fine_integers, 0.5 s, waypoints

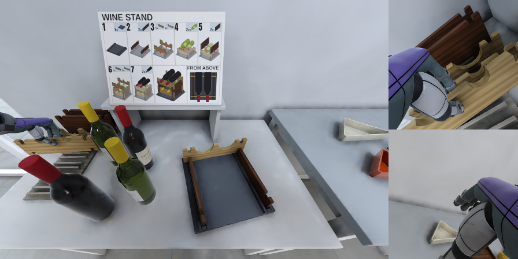R 387 -441 395, 32 -22 -92, 76 -52 39, 96, tips 15 -12 123, 21 106 124, 4 106 125, -13 107 122. L 514 549 131, -2 0 -100, -100 -1 1, 7, tips 16 -37 125, 20 -59 126, 4 -58 125, -12 -57 121. Base. Head 0 43. Camera 171 0 513, 73 0 -68, 0 -100 0
38741,-44050,39547,24565,13000,2598,9600,1495,-1205,12306,2110,10565,12424,396,10633,12532,-1254,10668,12163,51415,54884,13127,22268,-22052,-214,676,1630,-3666,12453,2046,-5897,12595,402,-5789,12514,-1231,-5659,12127,0,0,0,14,7515

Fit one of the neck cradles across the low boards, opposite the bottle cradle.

38722,-44057,39539,24566,13003,2601,9600,1492,-1200,12307,2112,10562,12425,393,10631,12533,-1256,10666,12164,45408,51874,24023,21100,-21992,-1400,0,1612,-5357,11853,2049,-4787,12191,468,-5338,12315,-1283,-5577,12103,0,1,0,18,7511
